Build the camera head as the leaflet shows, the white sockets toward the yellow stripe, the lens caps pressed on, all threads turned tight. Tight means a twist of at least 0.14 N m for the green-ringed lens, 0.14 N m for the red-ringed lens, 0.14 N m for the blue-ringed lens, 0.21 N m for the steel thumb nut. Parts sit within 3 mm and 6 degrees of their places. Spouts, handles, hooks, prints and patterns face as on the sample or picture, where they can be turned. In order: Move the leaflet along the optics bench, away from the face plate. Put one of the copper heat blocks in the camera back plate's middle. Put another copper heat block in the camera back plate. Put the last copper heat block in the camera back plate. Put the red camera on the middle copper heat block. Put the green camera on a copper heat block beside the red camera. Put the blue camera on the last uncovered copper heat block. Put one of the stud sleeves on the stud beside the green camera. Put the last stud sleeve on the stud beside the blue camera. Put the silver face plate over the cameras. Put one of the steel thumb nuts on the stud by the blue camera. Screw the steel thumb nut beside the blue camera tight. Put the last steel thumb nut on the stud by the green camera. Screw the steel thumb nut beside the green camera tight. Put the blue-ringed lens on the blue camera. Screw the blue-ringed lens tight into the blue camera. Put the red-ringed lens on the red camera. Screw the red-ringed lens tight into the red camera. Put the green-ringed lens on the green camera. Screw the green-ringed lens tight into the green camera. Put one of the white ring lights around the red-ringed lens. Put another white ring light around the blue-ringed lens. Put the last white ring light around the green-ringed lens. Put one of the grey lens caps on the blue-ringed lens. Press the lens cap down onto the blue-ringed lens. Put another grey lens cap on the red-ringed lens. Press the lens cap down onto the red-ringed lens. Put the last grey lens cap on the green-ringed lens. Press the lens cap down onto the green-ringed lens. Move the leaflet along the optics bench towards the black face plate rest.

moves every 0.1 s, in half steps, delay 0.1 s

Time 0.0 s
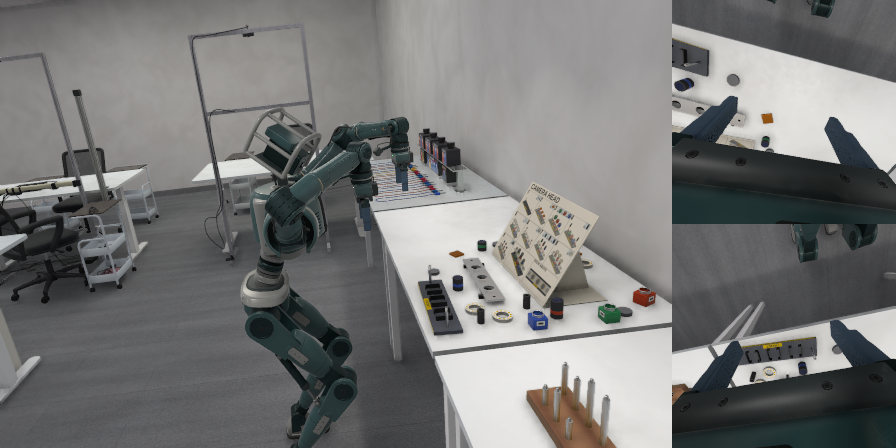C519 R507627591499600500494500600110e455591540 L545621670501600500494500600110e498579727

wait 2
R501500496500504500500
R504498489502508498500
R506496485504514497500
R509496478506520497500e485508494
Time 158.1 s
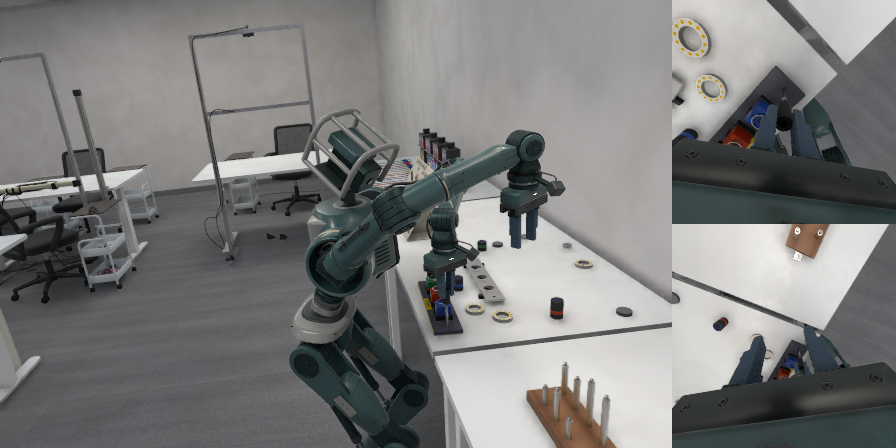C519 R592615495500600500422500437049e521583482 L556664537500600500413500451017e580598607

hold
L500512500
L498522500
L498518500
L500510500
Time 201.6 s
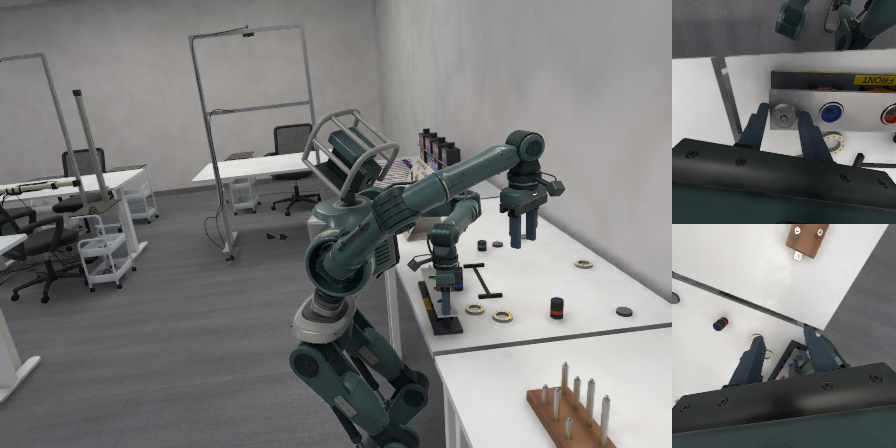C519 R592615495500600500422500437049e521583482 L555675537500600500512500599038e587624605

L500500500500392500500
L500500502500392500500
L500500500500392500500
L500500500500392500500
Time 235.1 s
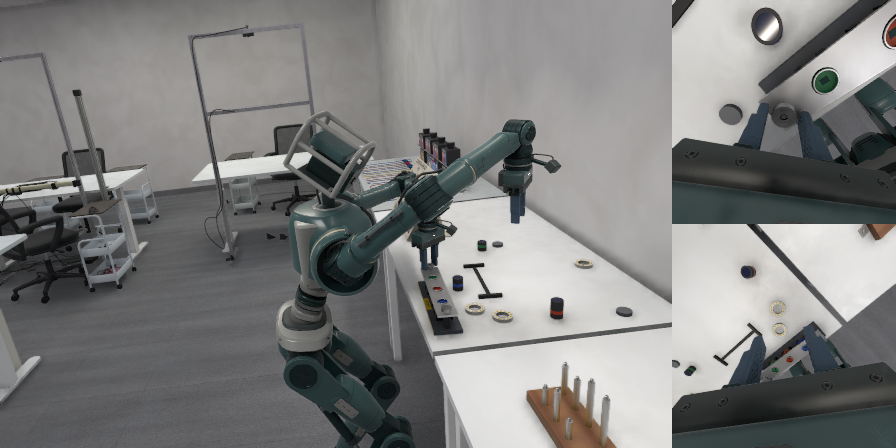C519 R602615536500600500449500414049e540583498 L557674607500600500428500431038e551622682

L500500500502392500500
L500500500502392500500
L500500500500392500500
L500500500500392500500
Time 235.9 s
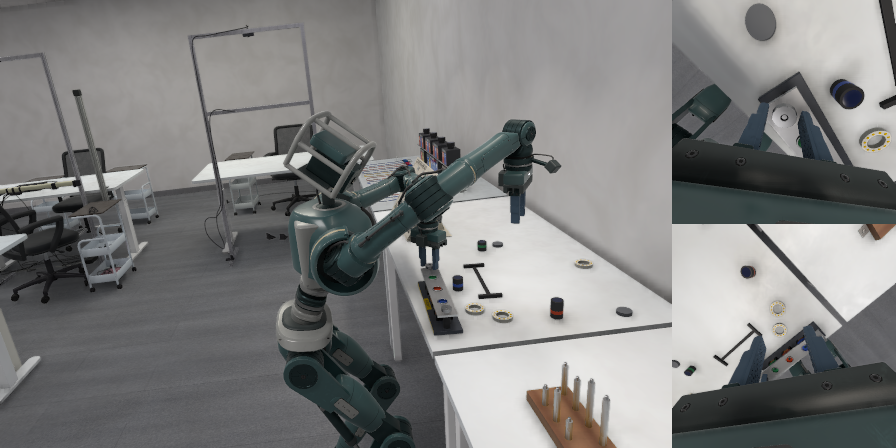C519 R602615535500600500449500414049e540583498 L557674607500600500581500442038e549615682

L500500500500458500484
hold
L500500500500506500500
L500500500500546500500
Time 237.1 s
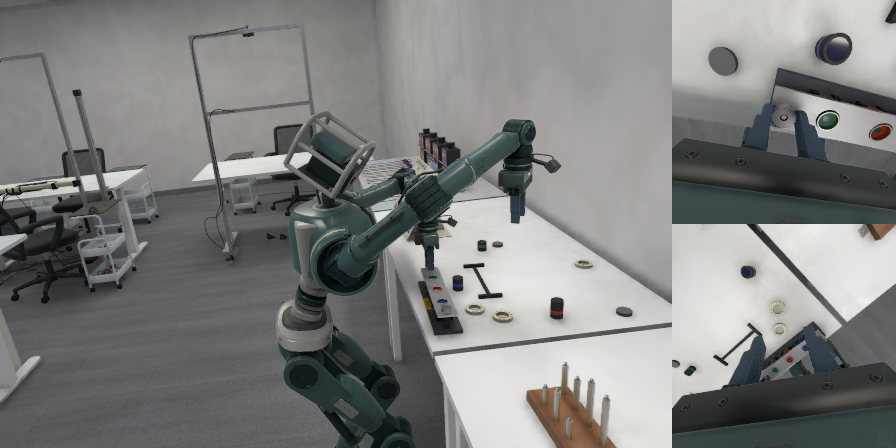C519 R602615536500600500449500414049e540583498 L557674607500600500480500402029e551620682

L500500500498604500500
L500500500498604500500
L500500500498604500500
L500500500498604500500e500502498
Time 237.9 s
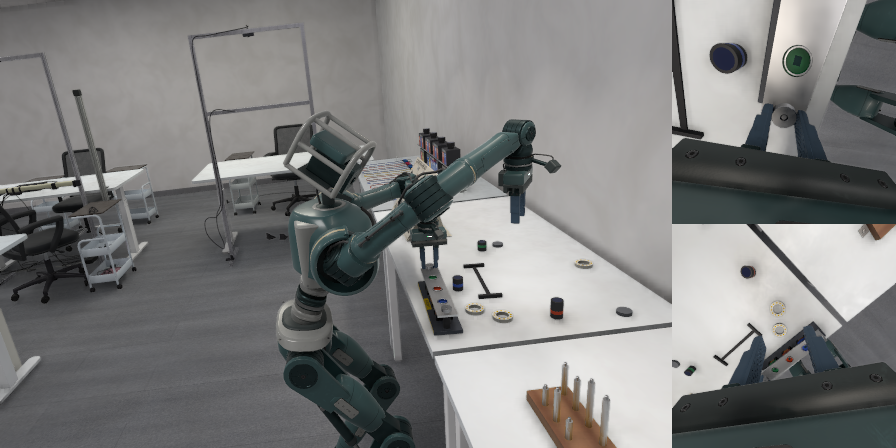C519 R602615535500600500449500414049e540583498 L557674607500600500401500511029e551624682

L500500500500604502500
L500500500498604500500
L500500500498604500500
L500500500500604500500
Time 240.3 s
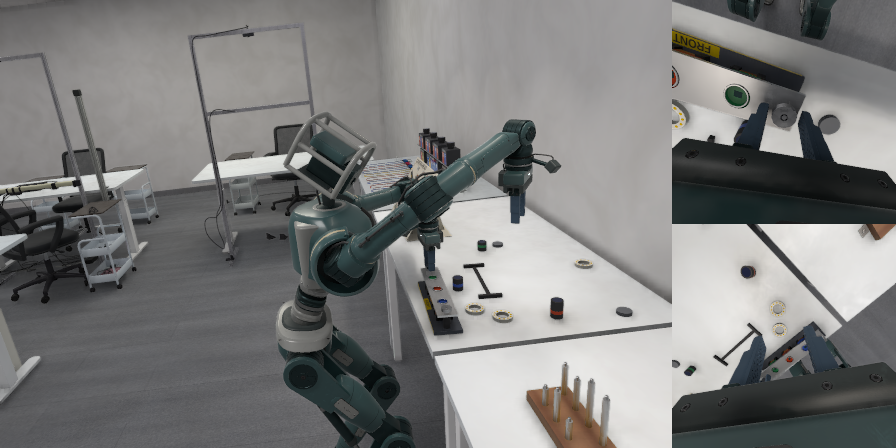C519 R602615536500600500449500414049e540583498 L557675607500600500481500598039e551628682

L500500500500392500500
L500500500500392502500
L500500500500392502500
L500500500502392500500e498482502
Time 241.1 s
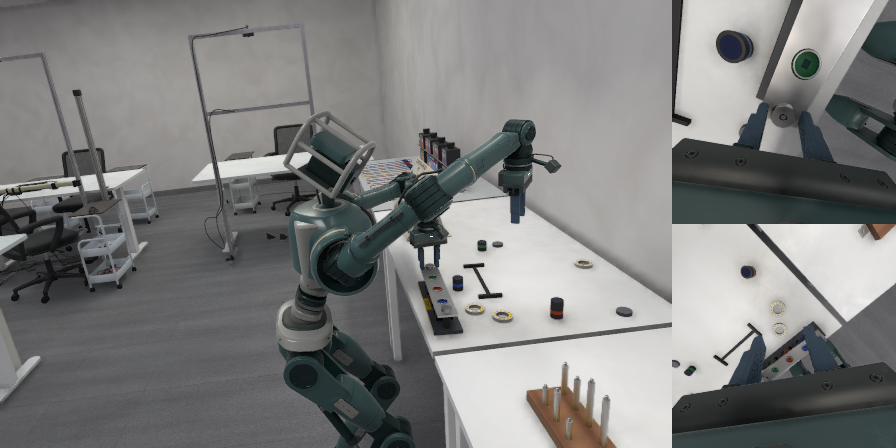C519 R602615536500600500449500414049e540583498 L557675607500600500407500463039e551623682

L500500500502392500500
L500500500502392500500
L500500500500392500500e496482501
L500500500500390500500
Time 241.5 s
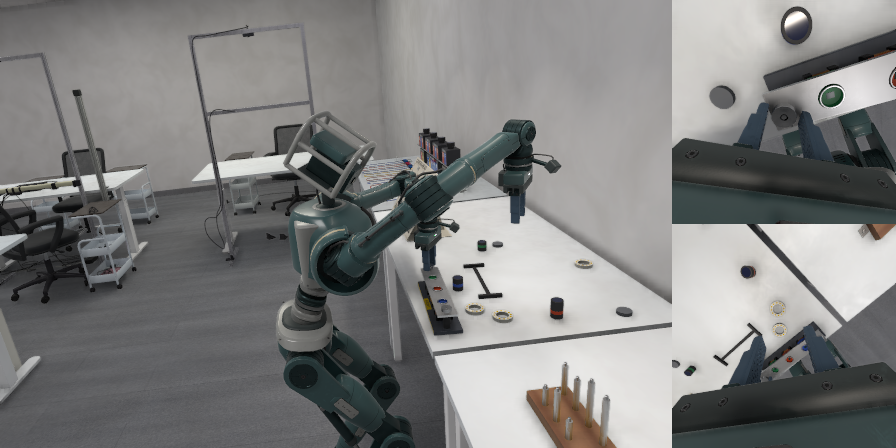C519 R602615535500600500449500414049e540583498 L557675607500600500455500411039e551622682

L500500500502390500500
L500500500502392500500
L500498500500392500500
L500500500500392500500
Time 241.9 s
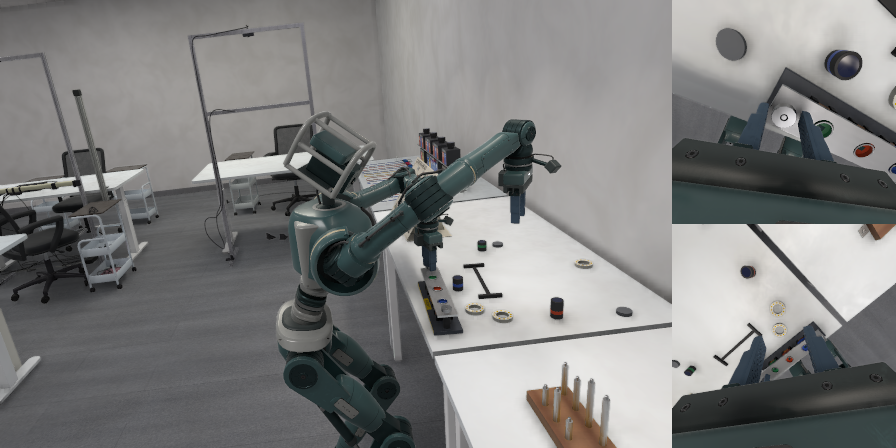C519 R602615535500600500449500414049e540583498 L557675607500600500536500407039e550618682

L500500500502398500500
L500500500502426500500
L500500500500458500484
hold
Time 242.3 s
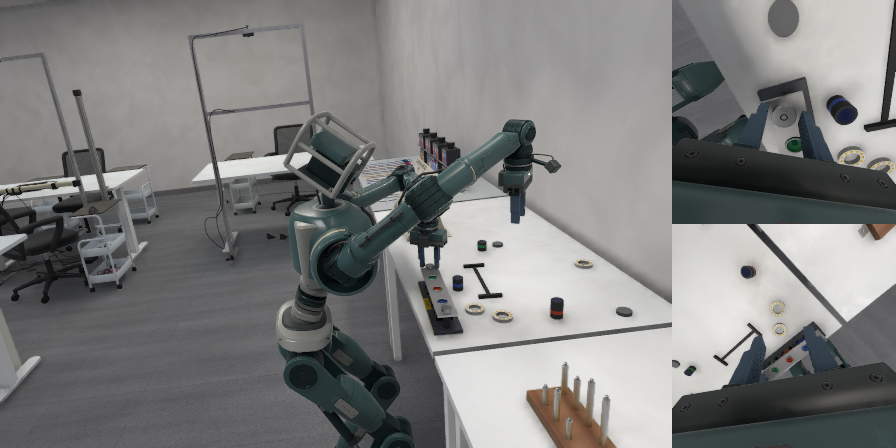C519 R602615535500600500449500414049e540583498 L557674607500600500588500453039e550616682

L500500500500506500500
L500500500500546500500
L500500500500584500500
L500500500498600500494e500506502
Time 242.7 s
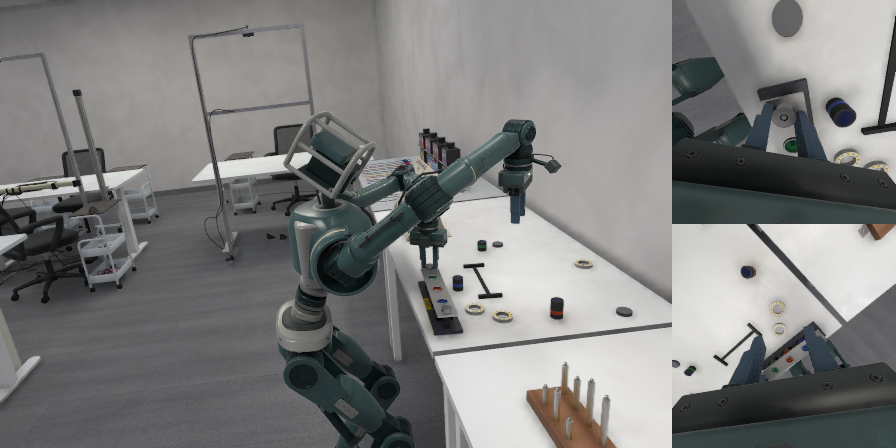C519 R602615536500600500449500414049e540583498 L557675607500600500579500439028e550617682

L500500500498604500500
L500500500500604500500
L500500500500604500500
L500500500498604500500
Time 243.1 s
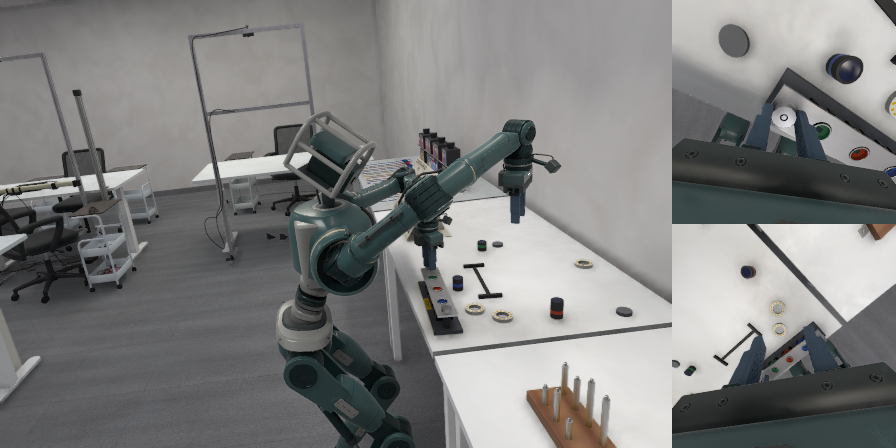C519 R602615536500600500449500414049e540583498 L557675607500600500523500403028e550619682

L500500500498604500500
L500500500500604500500
L500500500498604500500
L500500500498604500500e500506500
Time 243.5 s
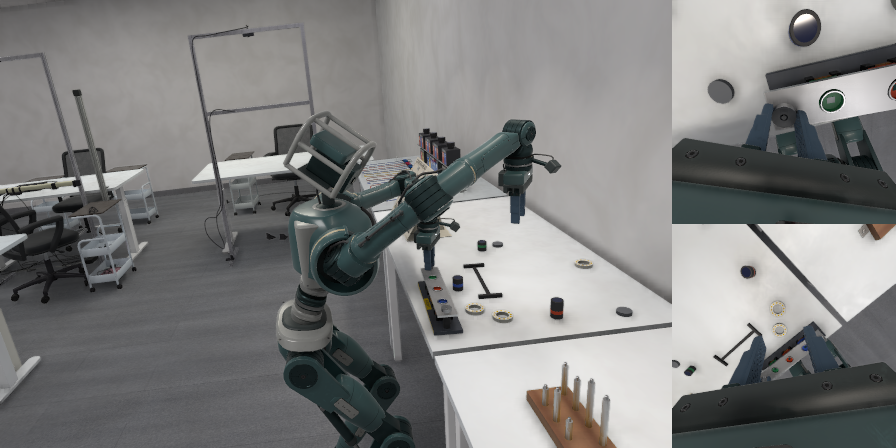C519 R602615535500600500449500414049e540583498 L557675607500600500446500416028e551622682

L500500500498604500500
L500500500498604500500
L500500500500604500500
L500500500500604500500
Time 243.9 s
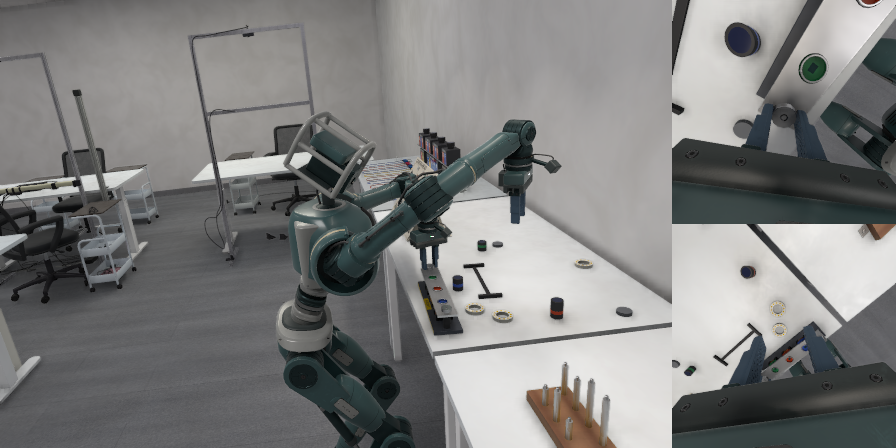C519 R602615535500600500449500414049e540583498 L557675607500600500402500479028e551624682

L500500500498602500500
L500500500498602500500e499504504
L500500500498604500500
L500500500500604500500
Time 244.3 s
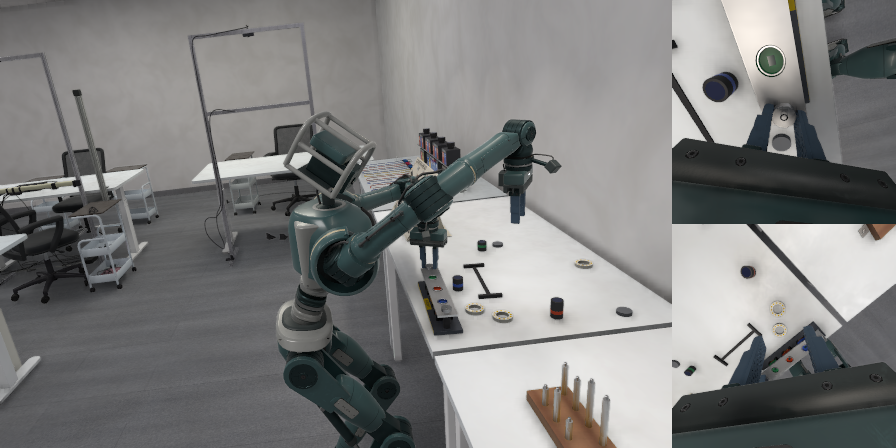C519 R602615535500600500449500414049e540583498 L557675607500600500422500563027e551626682

L500500500500604500500
L500500500498604500500
L500500500498604500500
L500500500498604500500e500500498
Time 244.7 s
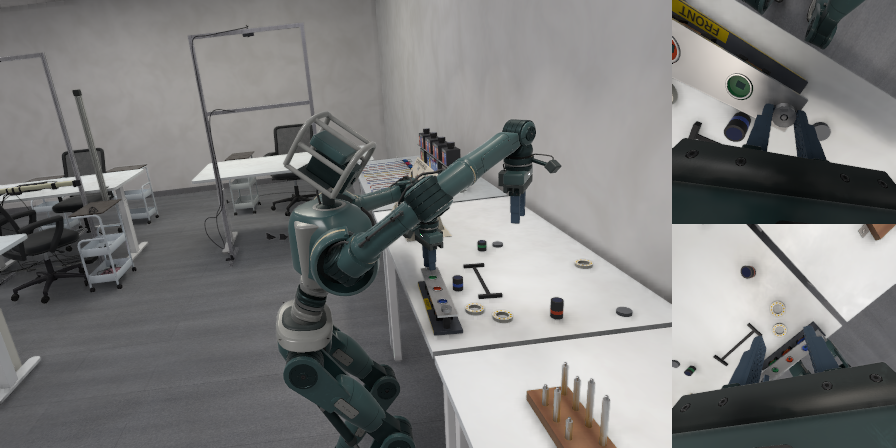C519 R602615535500600500449500414049e540583498 L557675607500600500480500598027e551628682

L500500500498604500500
L500500500498604500500
L500500500498604500500
L500500500498604500500
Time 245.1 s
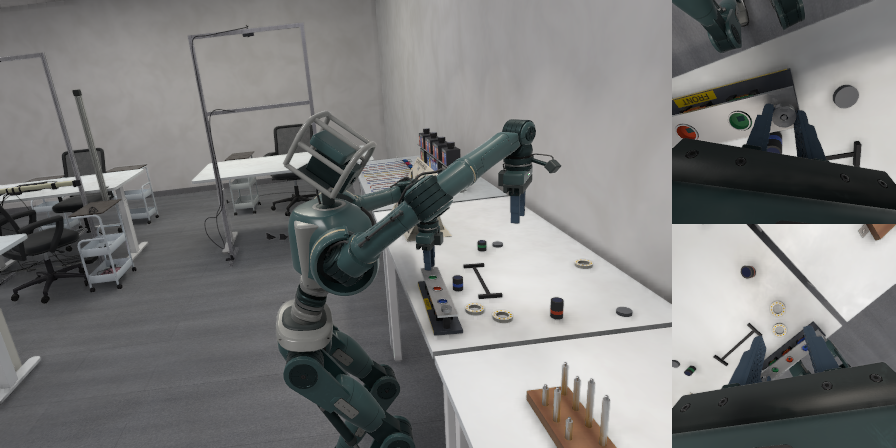C519 R602615535500600500449500414049e540583498 L557675607500600500556500583027e552629682

L500500500500596502500
L500500500500560502500
hold
hold
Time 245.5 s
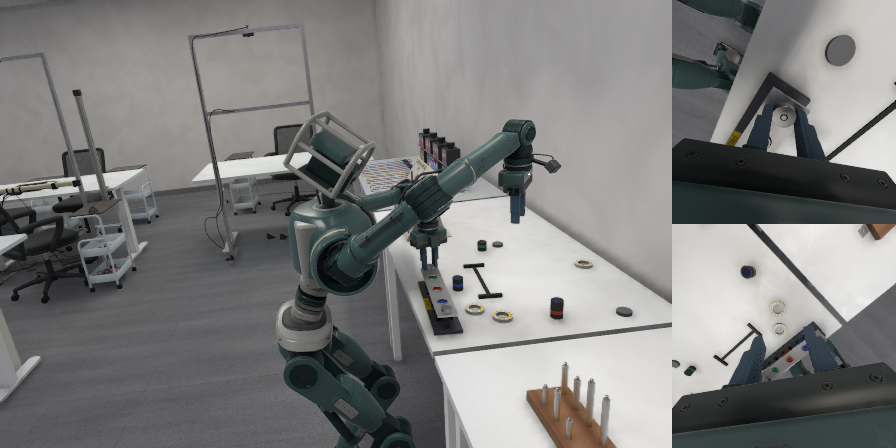C519 R602615536500600500449500414049e540583498 L557675607500600500595500532027e552631682

hold
L500500500500454500511
L500500500500408500500
L498500500500394500500e498488502
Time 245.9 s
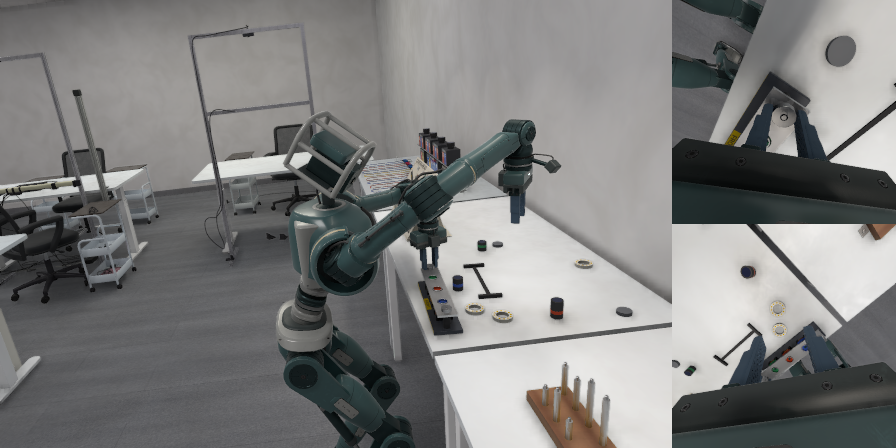C519 R602615536500600500449500414049e540583498 L557675607500600500585500553037e552630682

L498500500500392500500
L500500500500390500500
L500500500500392502500
L500500500500392502500
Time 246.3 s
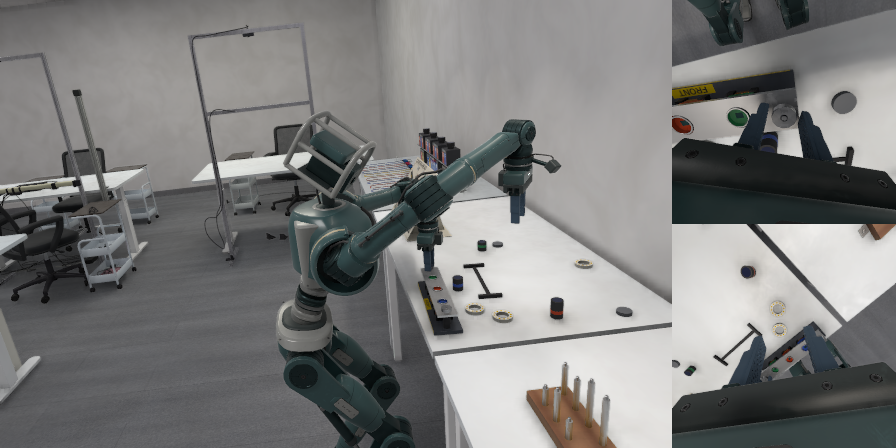C519 R602615536500600500449500414049e540583498 L557675607500600500519500598038e552628682

L500500500500392500500
L500500500502392500500e499488504
L500500500502392500500
L500500500500392500500
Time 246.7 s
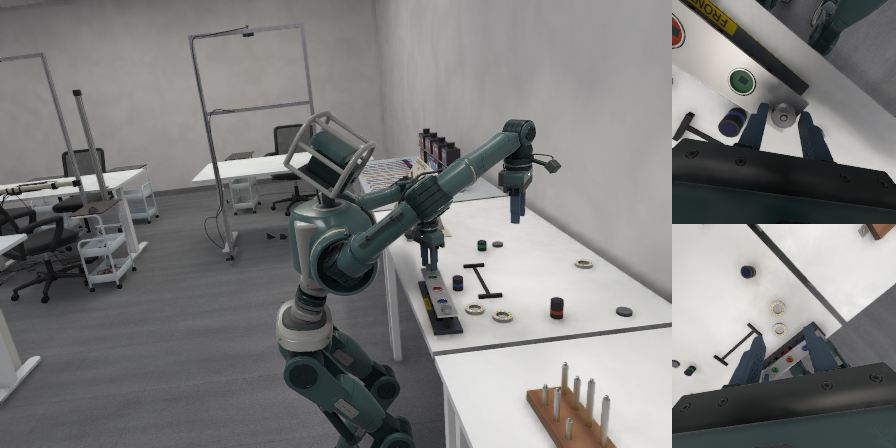C519 R602615536500600500449500414049e540583498 L557675607500600500441500580038e551626682

L500500500500392500500
L500500500502390500500
L500500500502390500500e498486502
L500500500500392500500
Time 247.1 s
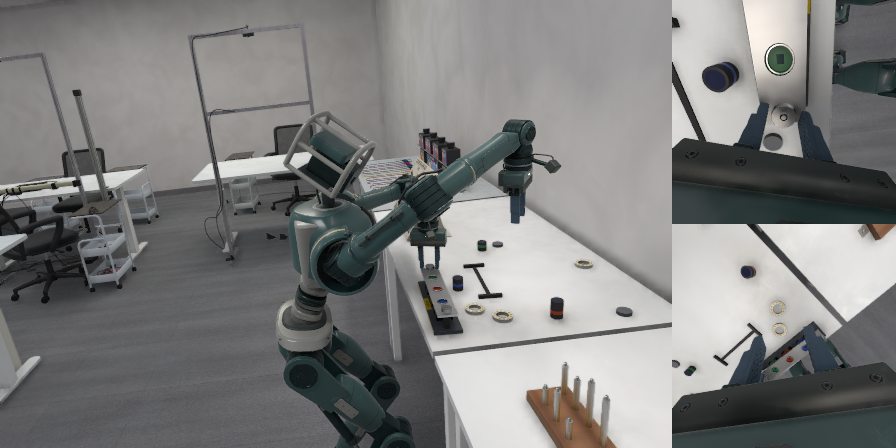C519 R602615536500600500449500414049e540583498 L557675607500600500402500521038e551626682

L500500500500392500500
L500500500502392500500
L500500500502392500500
L500500500500392500500
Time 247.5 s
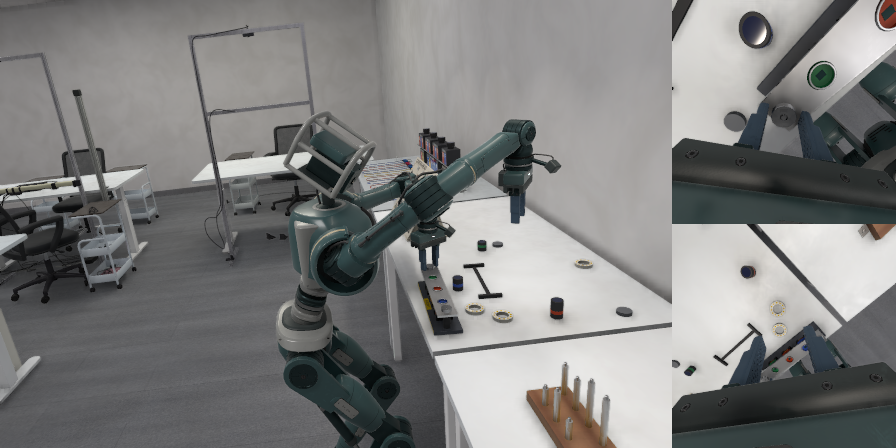C519 R602615536500600500449500414049e540583498 L557675607500600500425500434038e551623682

L500500500500392500500e496484503
L500500500502392500500
L500500500502392500500
L500500500500392500500
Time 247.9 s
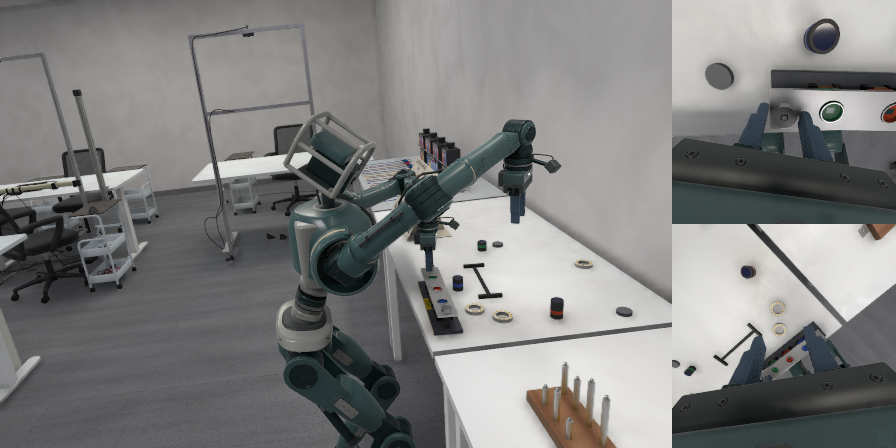C519 R602615536500600500449500414049e540583498 L557675607500600500488500401038e550620682

L500500500500392500500
L500500500502392500500
L500500500502396500500
L500500500500424500500e497484496
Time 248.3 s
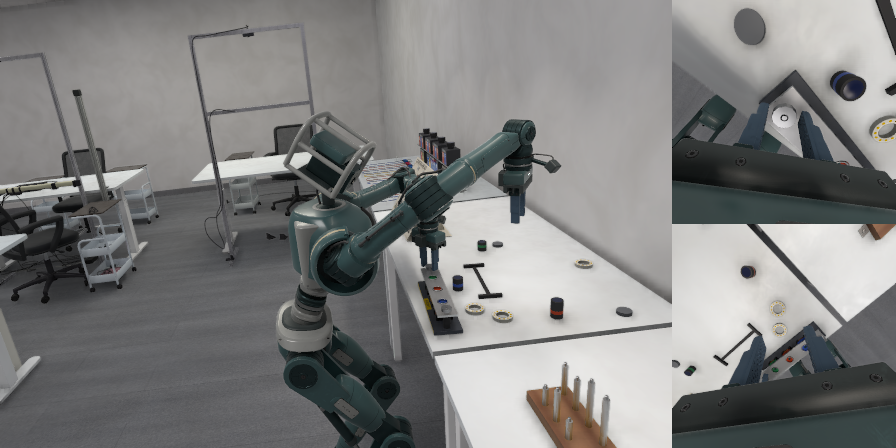C519 R602615536500600500449500414049e540583498 L557675607500600500565500424038e550618682

L500500500500458500484
hold
L500500500500506500500
L500500500500546500500
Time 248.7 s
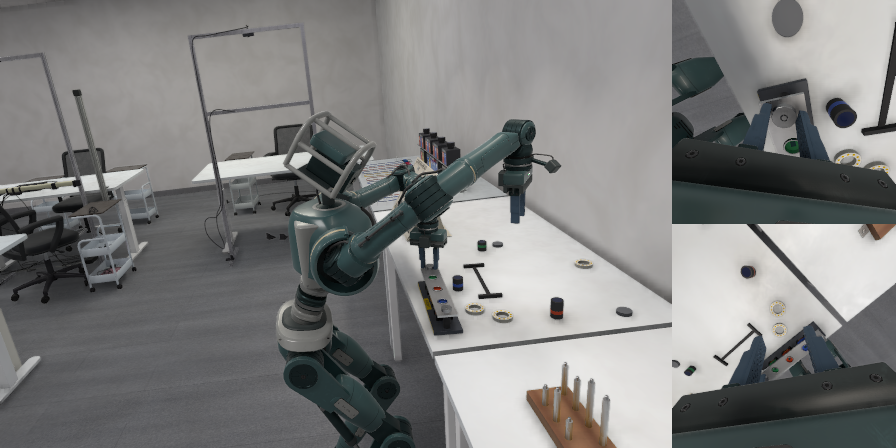C519 R602615536500600500449500414049e540583498 L557675607500600500588500453028e550616682

L500500500500584500500
L500500500498600500500
L500500500498602500500
L500500500500604500500
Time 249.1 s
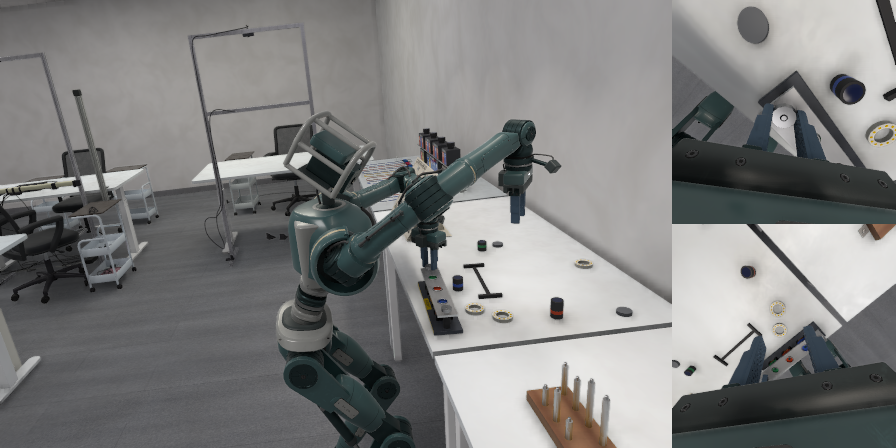C519 R602615535500600500449500414049e540583498 L557675607500600500553500415027e550618682

L500500500500604500500
L500500500500602500500
L500500500498602500500e500506500
L500500500498604500500
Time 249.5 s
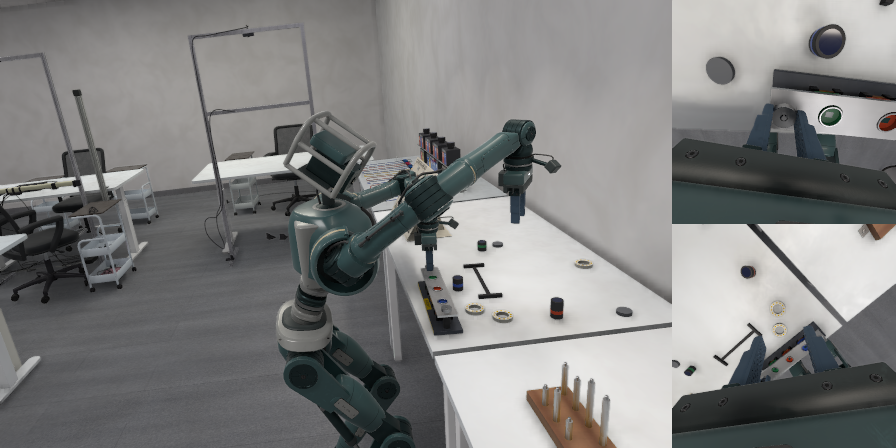C519 R602615536500600500449500414049e540583498 L557675607500600500477500403027e551621682

L500500500498604500500
L500500500498604500500
L500500500498602500500
L500500500498602502500
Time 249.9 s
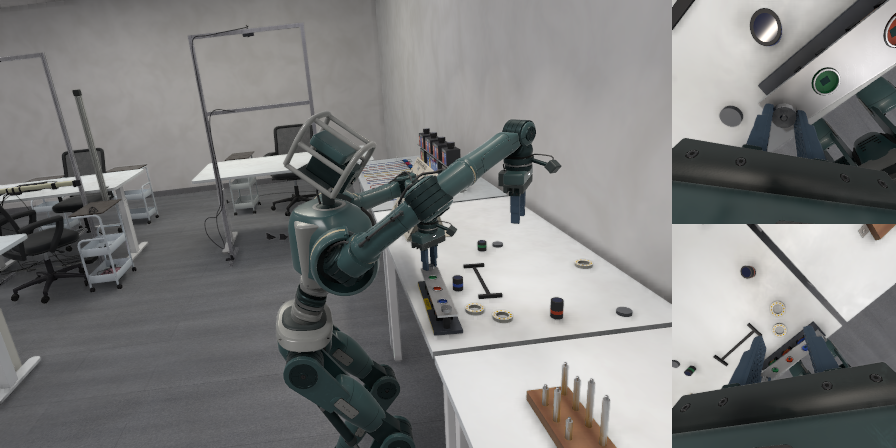C519 R602615535500600500449500414049e540583498 L557675607500600500415500448027e551623682

L500500500498604502500e500504500
L500500500498604500500
L500500500498602500500
L500500500500602500500
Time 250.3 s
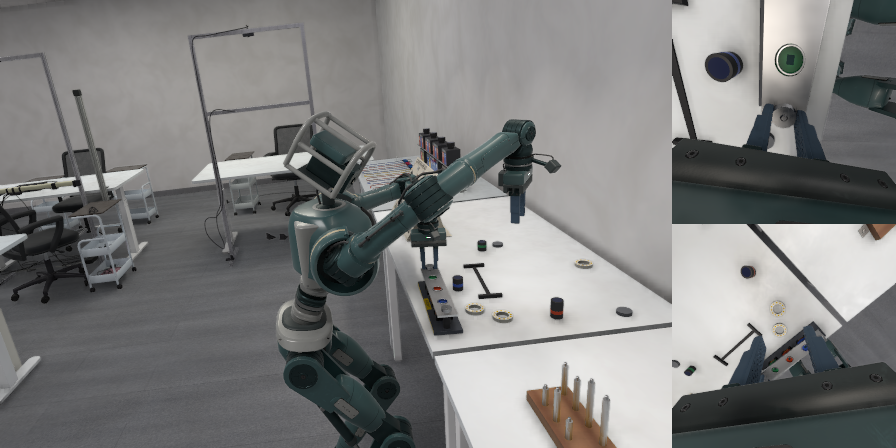C519 R602615535500600500449500414049e540583498 L557675607500600500406500533027e551626682

L500500500500604500500
L500500500500604500500
L500500500500604500500
L500500500500602502500
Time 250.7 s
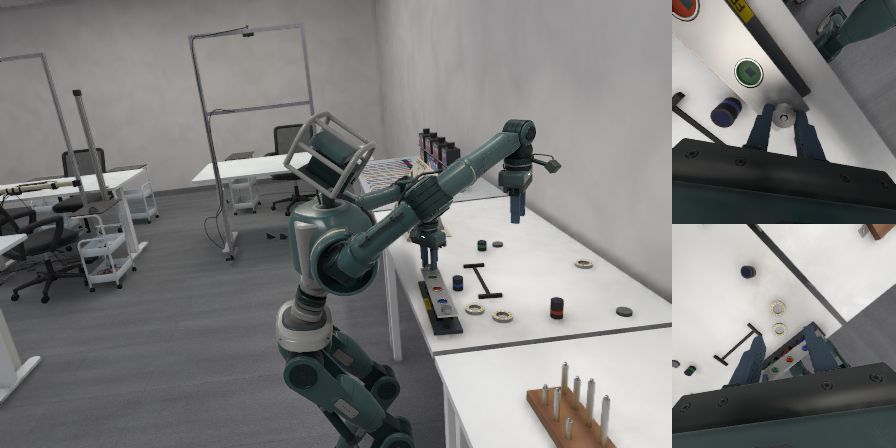C519 R602615535500600500449500414049e540583498 L557675607500600500448500585027e551627682

L500500500498602502500e500504500
L500500500498604500500
L500500500498604500500
L500500500498602500500
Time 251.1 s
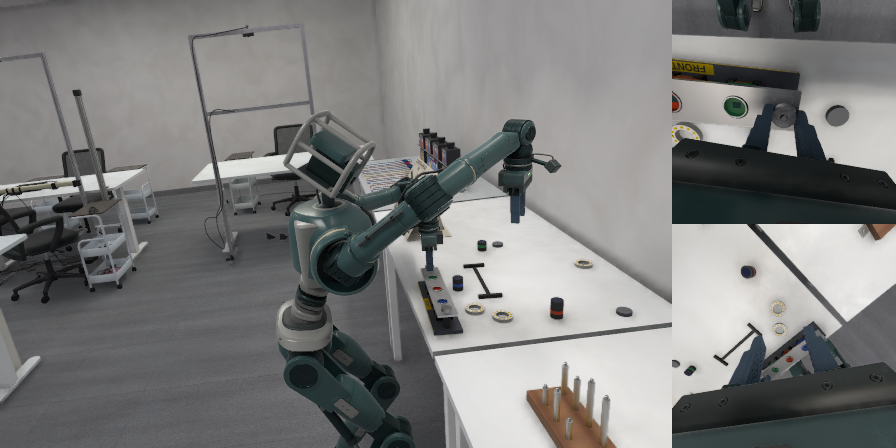C519 R602615536500600500449500414049e540583498 L557675607500600500534500594027e552629682

L500500500498602500500
L500500500498604500500
L500500500498596500500
L500500500500560500500
